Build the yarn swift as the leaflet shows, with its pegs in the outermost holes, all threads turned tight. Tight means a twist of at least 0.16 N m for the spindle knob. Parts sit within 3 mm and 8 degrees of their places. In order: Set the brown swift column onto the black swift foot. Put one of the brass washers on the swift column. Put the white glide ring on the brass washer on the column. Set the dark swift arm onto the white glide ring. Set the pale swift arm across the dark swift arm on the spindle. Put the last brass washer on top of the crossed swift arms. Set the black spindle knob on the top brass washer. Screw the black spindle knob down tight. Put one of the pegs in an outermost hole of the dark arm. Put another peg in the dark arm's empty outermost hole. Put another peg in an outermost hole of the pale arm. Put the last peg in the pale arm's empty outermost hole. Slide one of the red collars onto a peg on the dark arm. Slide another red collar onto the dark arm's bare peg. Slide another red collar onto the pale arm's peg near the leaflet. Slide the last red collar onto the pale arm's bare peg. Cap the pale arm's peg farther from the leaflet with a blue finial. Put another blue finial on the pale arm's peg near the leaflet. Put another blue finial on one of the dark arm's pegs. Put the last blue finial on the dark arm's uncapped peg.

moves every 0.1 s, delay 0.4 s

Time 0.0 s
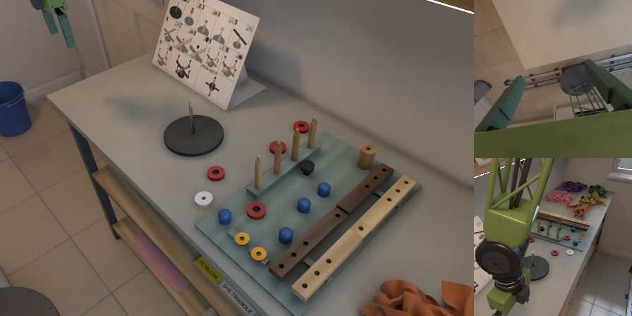C544 R369633518500600500568500427104e347462480

hold
B500498495
B500492483
B500484467
B500476452
B501471441
B503468435
B505468434
B506470438
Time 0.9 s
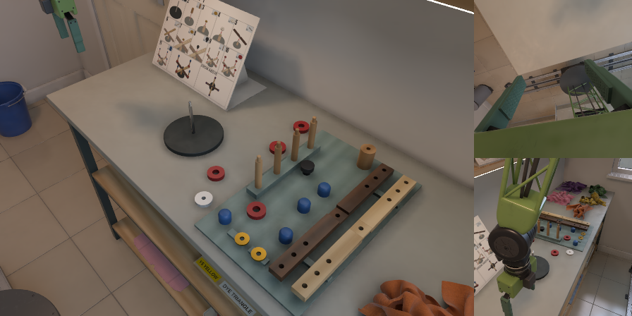C544 R382633508500600500563500422104e355462474

B506475445
B506481457
B504487472
B502494488
hold
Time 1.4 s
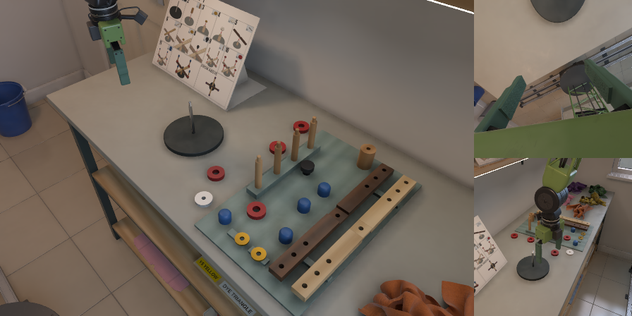C544 R427633464500600500540500408104e394462435

hold
hold
hold
hold
hold
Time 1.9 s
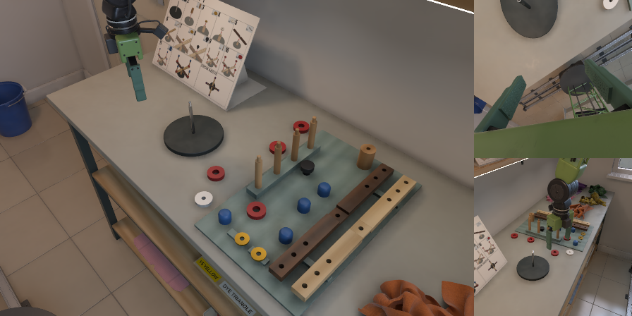C544 R435633455500600500535500406104e400462427

hold
R500501500
R500505500e500505500
R500510500e500511500
R500516500e499516500
R500520500e500520500
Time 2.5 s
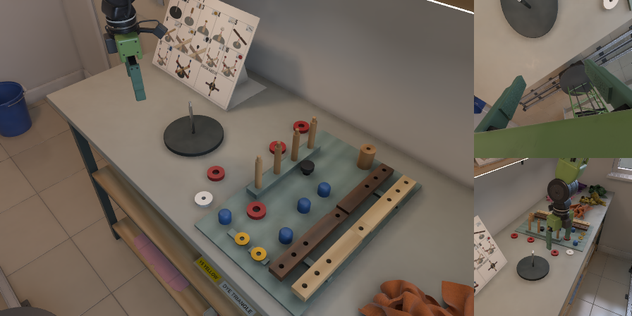C544 R435633454500600500535500406104e400463427

R500525500e502523502
R500525500e503524502
R500522500e501522501
R500519500e500520500
R500520500e500520500
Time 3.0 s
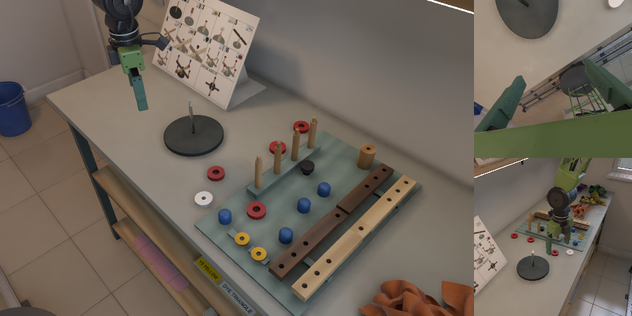C544 R435641454500600500535500406104e400469427

R500521500e500521500
R500520500e500521500
R500518500e499519499
R500519500e499519499
R500520500e500520500
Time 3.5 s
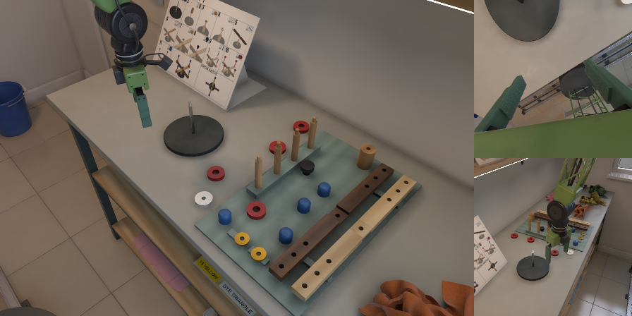C544 R435654454500600500535500406104e401482428

R500520500e500520500
R500520500e500520500
R500520500e500520500
R500520500e500520500
R500519500e499519499
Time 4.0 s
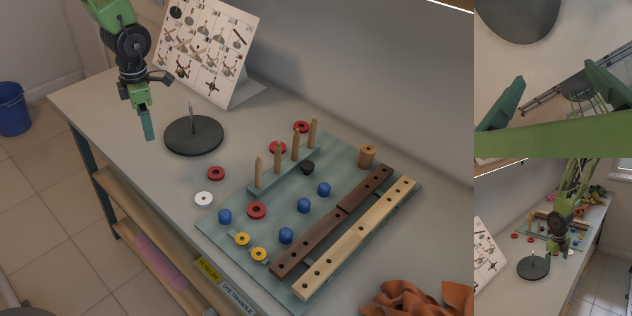C544 R435665454500600500535500406104e401493428

R500518500e498518498
R500514500e496516497
R500509500e497510498
hold
R500501500
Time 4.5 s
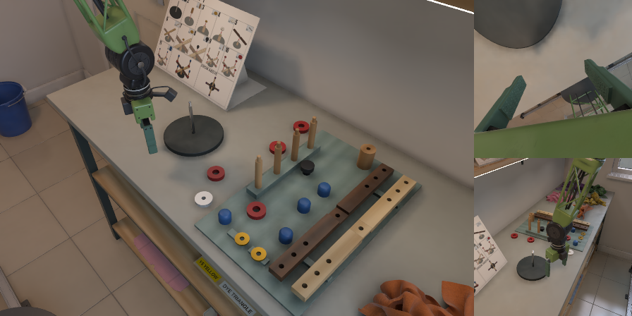C544 R435677454500600500535500406104e401506428

hold
hold
R500499500
R502489500500501500500
R505477499500503500500
R515468498500504500500
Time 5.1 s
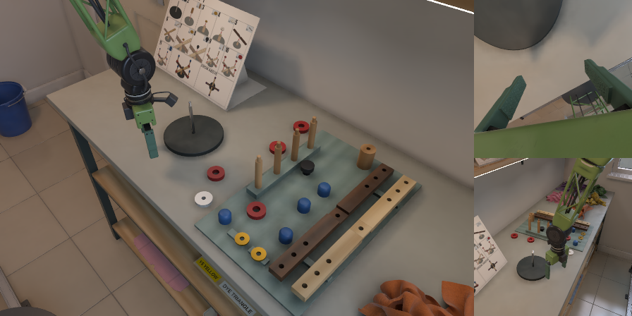C544 R435679454500600500535500406104e400509427

R528464498500504500460
R538470497500506500460
R545479496500508500460
R550489496500508500461
R551493496500507500500
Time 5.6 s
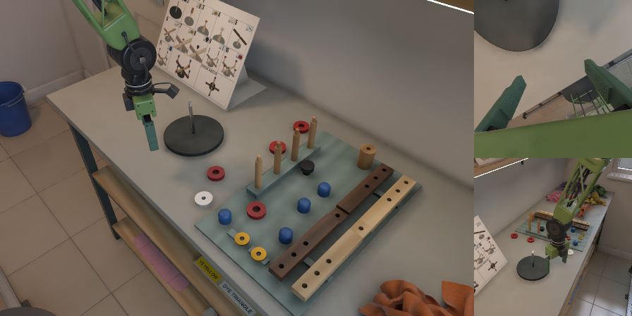C544 R438670454500600500532500405104e396504422

R551495496500506500500
R551498496500505499500
R552499496500505499500
R551497495500505500500
R551497495500505500500
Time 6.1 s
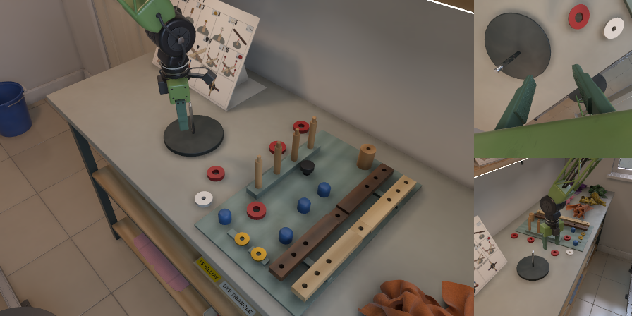C544 R463659452500600500519500402058e402505414

R551498496500505499500
R552498496500505499500
R551498496500506499500
R551498496500506499500
R551498496500505500500
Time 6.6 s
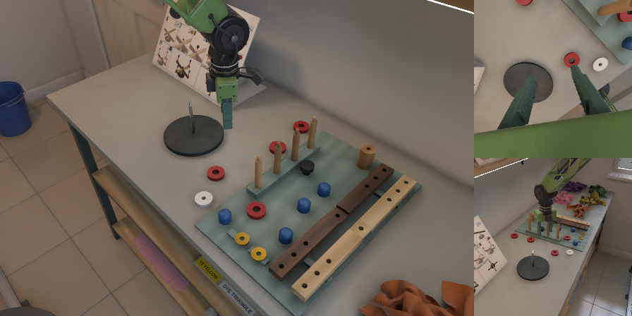C544 R495657449499600500508500400058e420517411

R552498495500505500500
R552498495500505499500
R551498496500505499500
R551498496500505499500
R551498496500506499500
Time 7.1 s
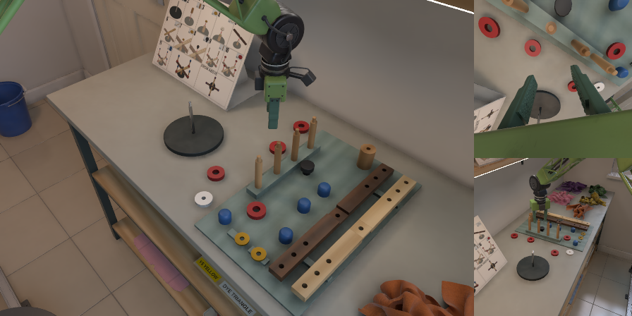C544 R524655446499600500497500400058e436531409

R551498496500506499500
R552502496500506500500
R550506496500507500500
R544512497500507499500
R538516497500505499500
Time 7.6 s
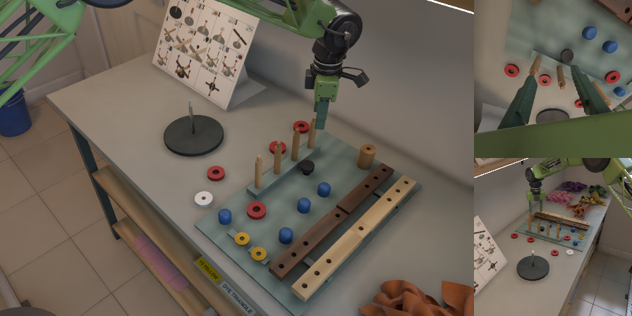C544 R550654444500600500488500401058e449547408

R531523498500505499500
R523534499500505499500
R514533500500504500500
R506522500
R501510500501501499500
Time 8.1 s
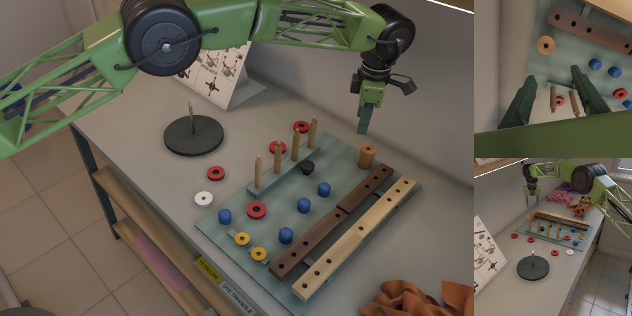C544 R575657441500600500476500403058e466577408

R499502500
R500501500500500500500
hold
hold
hold
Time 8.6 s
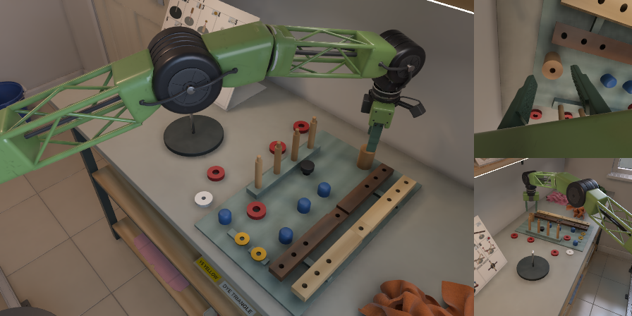C544 R582671441500600500470500404058e472593408

R499508501
R499517502
R499523501
R500524500
R500519500
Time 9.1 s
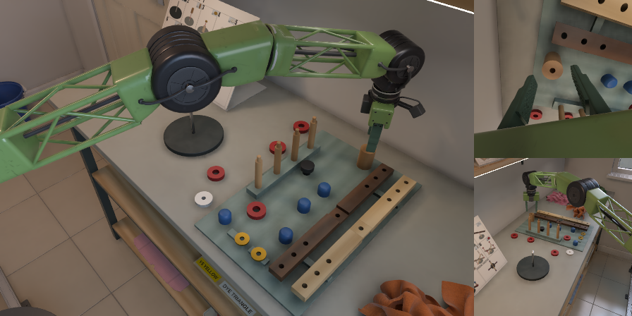C544 R582671441500600500470500404058e472593408

R500514501
R500507500
R500504500
hold
hold
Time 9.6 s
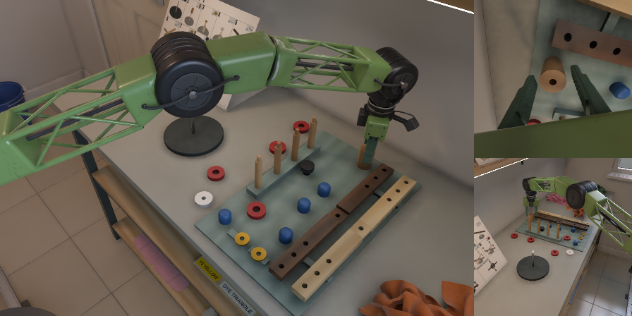C544 R582682441500600500470500404058e473597408

R500500500500500500475
hold
hold
hold
hold
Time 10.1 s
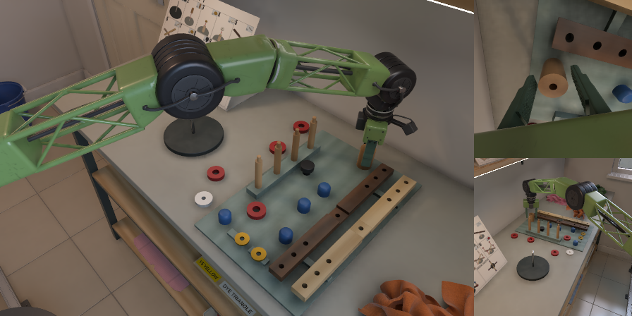C544 R582684441500600500470500404058e473598409

hold
R500500500500500500492
hold
hold
hold
hold
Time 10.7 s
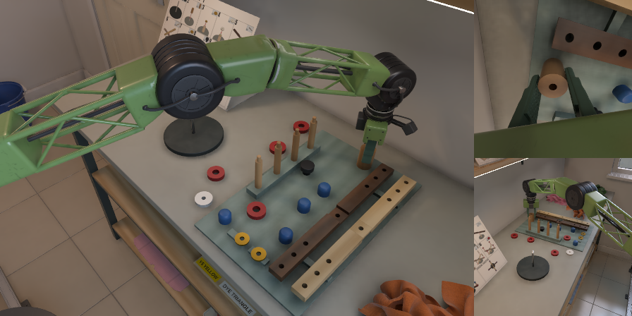C544 R582684441500600500470500404039e473598409

R500490500
R498480503500499500500
R490477512500496500500
R482480522500494500500
R473483530500493500500
R468486535500493500500
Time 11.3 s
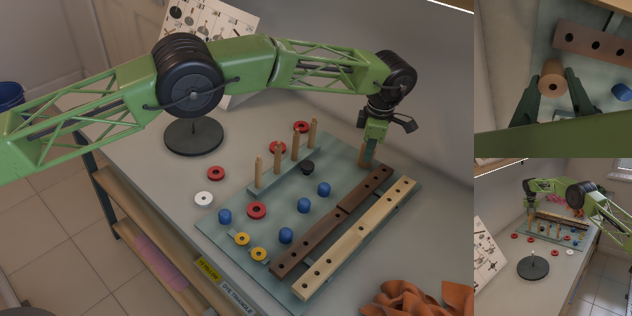C544 R581680442500600500471500404039e473595409

R464489537500492500500
R462489535500492500500
R460487532500492500500
R459487531500492501500
R458488528500492501500
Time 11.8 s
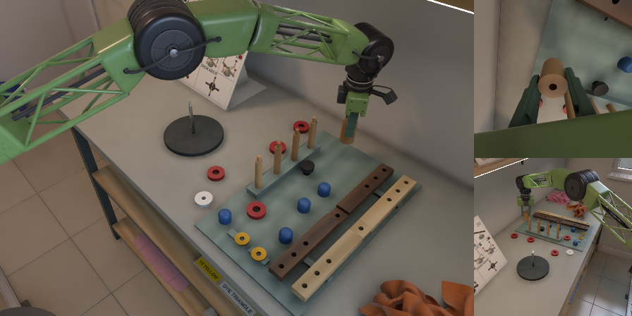C544 R568672457500600500482500402039e465581416

R456488525500492500500
R454487522500491500500
R453487520500491501500
R452488516500492501500
R451487512500492500500
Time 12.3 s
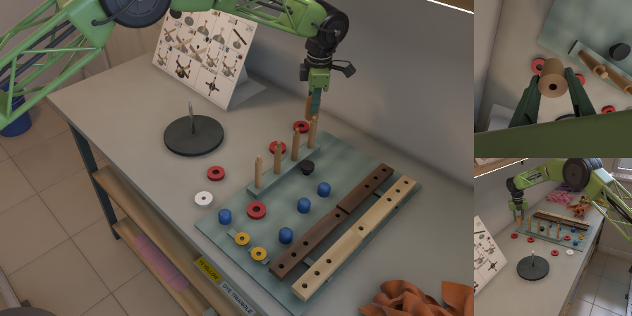C544 R546666474500600500498500400039e451561426

R449487508500491500500
R449487505500491501500
R449487502500491501500
R449488499499492501500
R449488495499492501500
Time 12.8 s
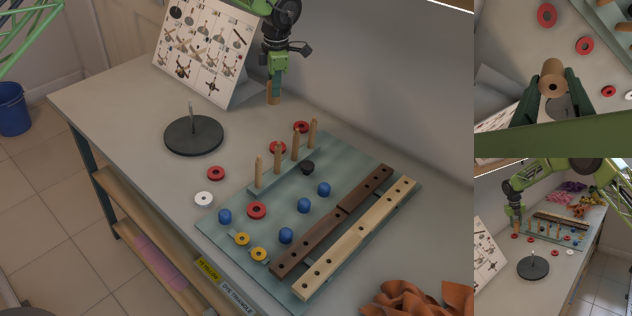C544 R519659483501600500515500401039e434541431

R450488492500492501500
R450488489500492501500
R451489488500492500500
R454492487500493500500
R460496487500493501500
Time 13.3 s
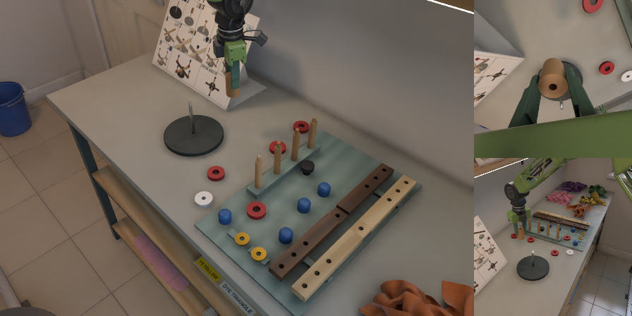C544 R490652483500600500531500405039e415522430

R473503491500494501500
R486509495
R495509498499499500500
R499505500
hold
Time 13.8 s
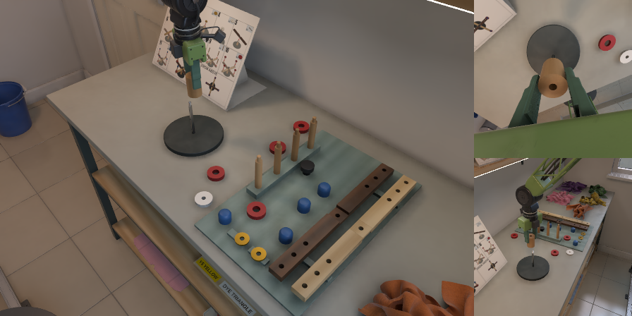C544 R465648476500600501545500411039e399507425

hold
hold
R499504500
R498508501
R499510501
R500511501
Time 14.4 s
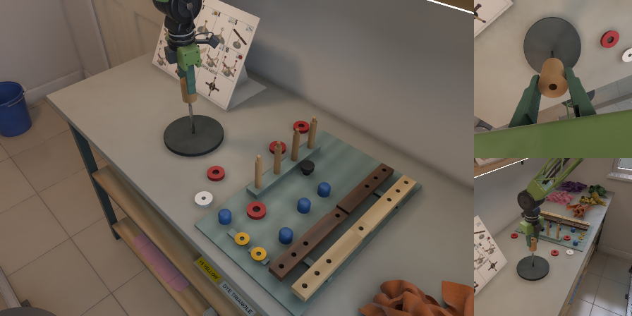C544 R463651476500600500546500411039e398507426

R500510500
R500509500
R500505500
hold
R500500500
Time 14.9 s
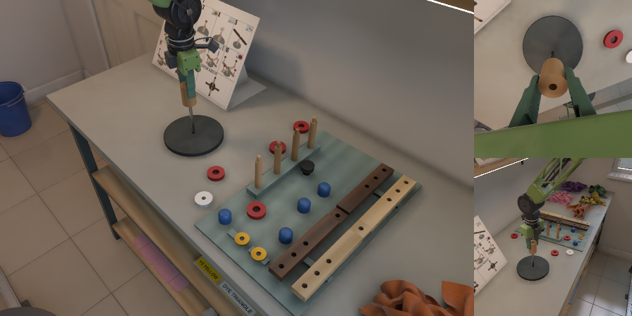C544 R463656476500600500546500411039e399509427

hold
hold
R500511500
R500523500
R501530500
R500529500
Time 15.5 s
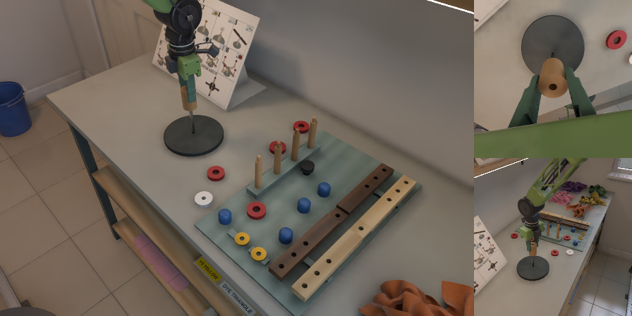C544 R463658476500600500546500411039e401510428

R500529500
R500529500
R500525500
R499519500
R500510500
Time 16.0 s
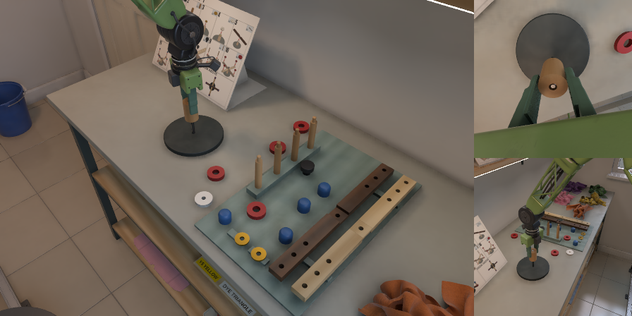C544 R463672476500600500546500411039e408518434

R500504500501500500519
hold
R500501500
hold
hold
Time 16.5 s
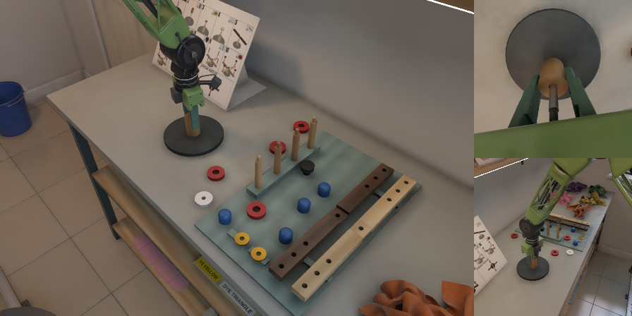C544 R463682476500600500546500411039e412523437

hold
R500489500
R500477500
R500464498500501500500
R502456496499503501500
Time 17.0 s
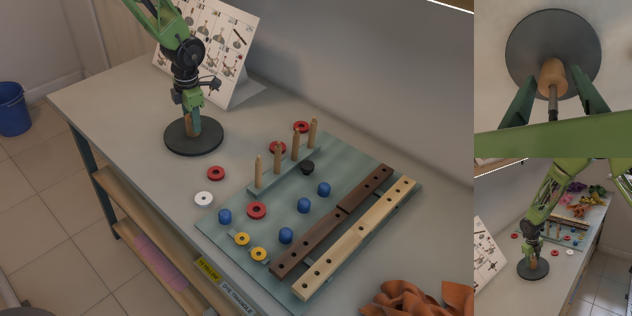C544 R463682476500600501546500411058e412523436

R504451491500505501500
R506452486500506500488
R510458477500506500500
R513465469500506500500
R517476460500506500500
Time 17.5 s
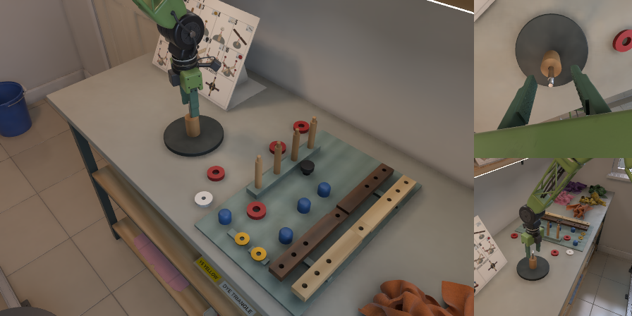C544 R463665475500600500543500410058e405514431

R519487455499507500500
R521497454499507500500
R520504453500506500500
R520509453500505500500
R520511453500504500500
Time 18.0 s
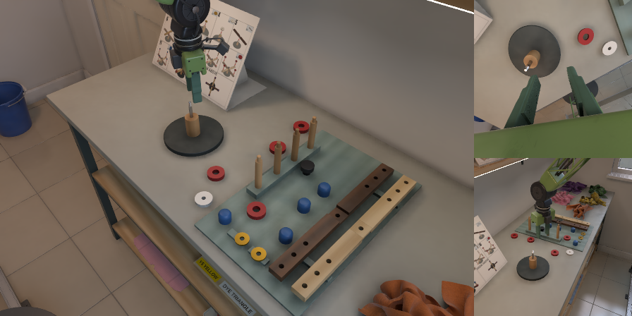C544 R470646458500600501532501405046e399503415

R520512454500504500500
R520511454499505500500
R520511454499504500500
R520511453500504500500
R520511453500505500500
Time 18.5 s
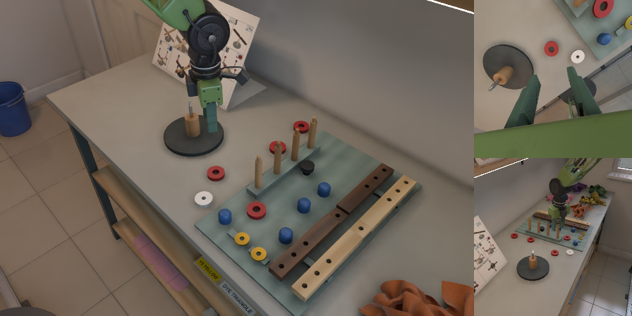C544 R481649431500600501522501402046e406503401

R520512454499505499500
R520512454499504499500
R520512454500504500500
R520515455500506500500
R518518456500506500500
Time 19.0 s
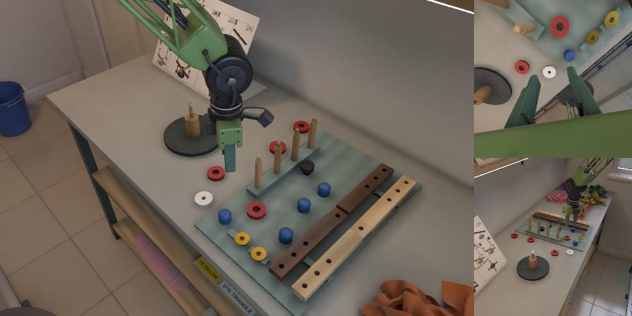C544 R492656405499600501513501401046e416506387

R517524459499505500500
R515532464499505500500
R511539475500505499500
R506540485500504499500
R503529494
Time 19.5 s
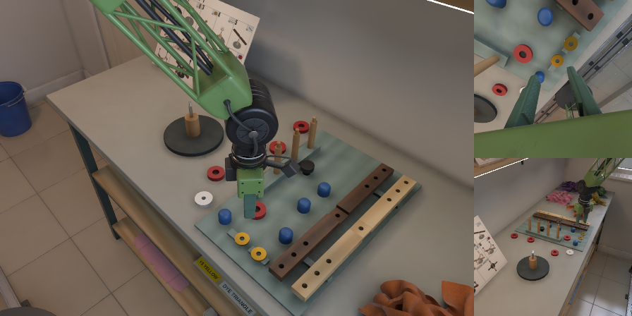C544 R504666378500600500503500400046e429515371

R501514499500501500500
R499504500
hold
hold
hold
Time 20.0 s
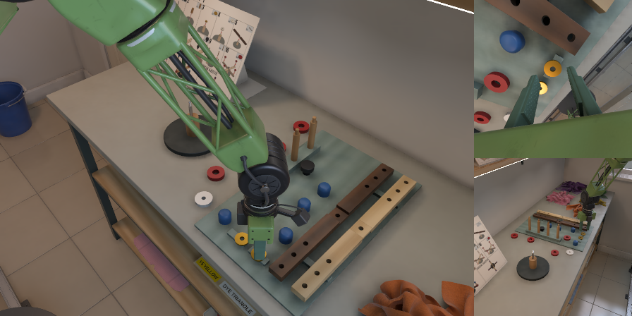C544 R507682370500600501496501400046e440525366

hold
hold
hold
R500500501
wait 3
R500507500
R500515500
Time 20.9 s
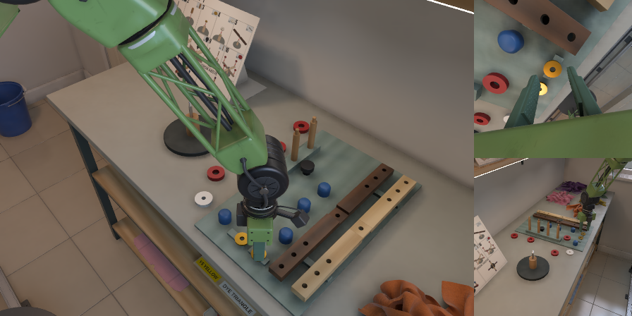C544 R507683370500600501496501400046e440525367

R501517500
R500514500
R500509500
R500506500
R500503500
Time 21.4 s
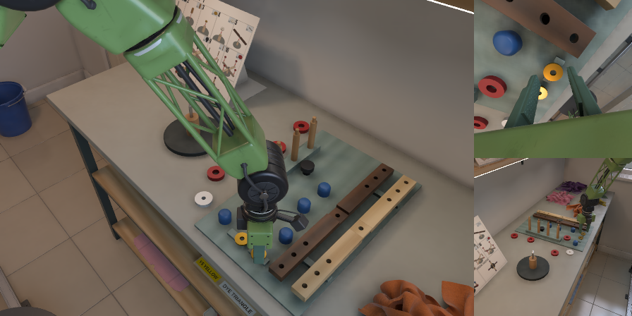C544 R507688370500600501496501400046e443528367

hold
hold
hold
R500503501500500500484
hold
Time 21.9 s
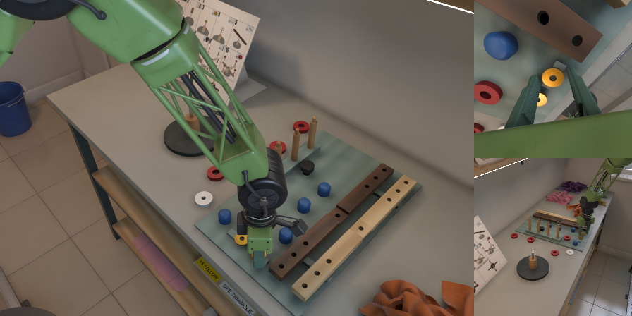C544 R507690370500600500496500400045e444530367

hold
hold
hold
R500500500500500500495
hold
hold
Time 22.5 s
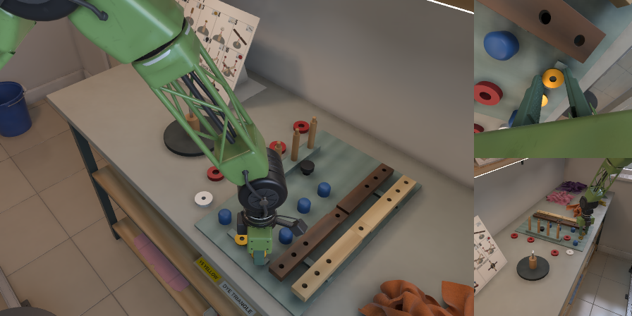C544 R507691371500600500496500400033e445530367

R499489500
R498477503500499500500
R494468514500497500500
R490466526500496500500
R485471536500494500500
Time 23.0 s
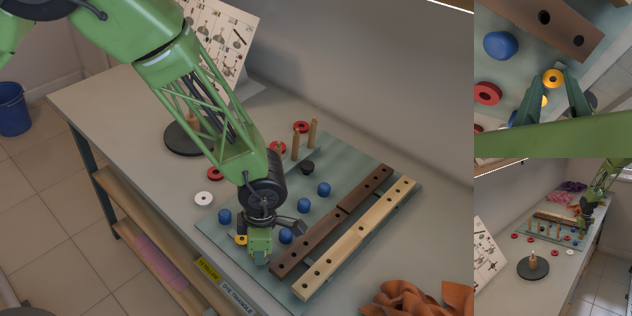C544 R507691370500600500496500400033e445530367

R481480543500492500500
R480488548500492501500
R479489549500493501500
R479489548500494500500
R479490548500494500500
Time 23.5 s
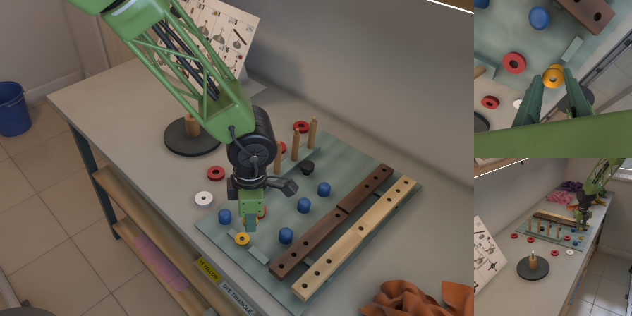C544 R502674383501600500505500400033e434519373

R480491548501494500500
R480490548501494500500
R479490548500494500500
R479490549500494500500
R480490548501494500500
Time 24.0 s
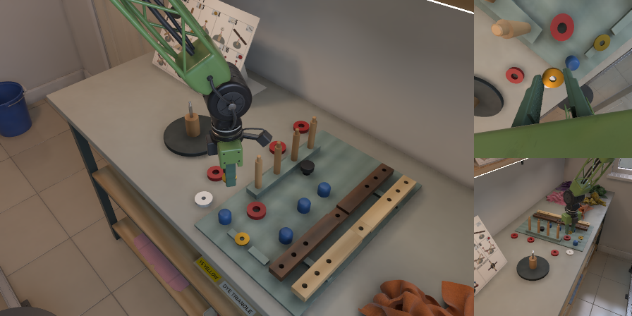C544 R489668413501600500519500402033e422512393

R480490547501494500500
R480490548500494500500
R479490549500494500500
R479490548500493500500
R480491547501493501500
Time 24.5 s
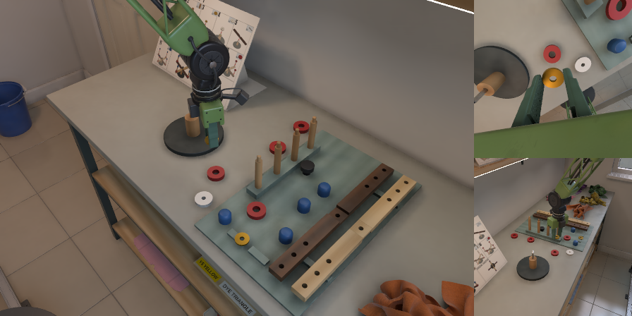C544 R479663438501600500529500404033e414510406

R481493546501494501500
R482496542500494500500
R487503530500495500500
R493509517501497500500
R498508506
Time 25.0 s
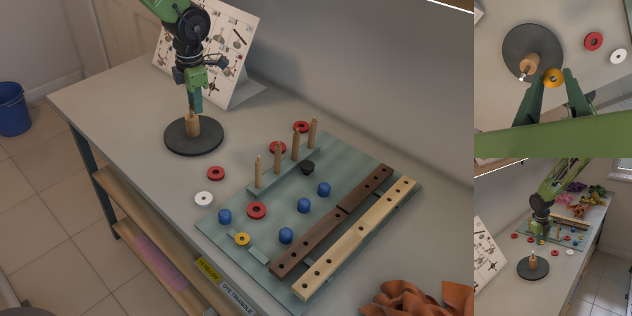C544 R467657467500600500542500409033e403508422

R500504501
R500501500500500500500
R500501500
hold
hold
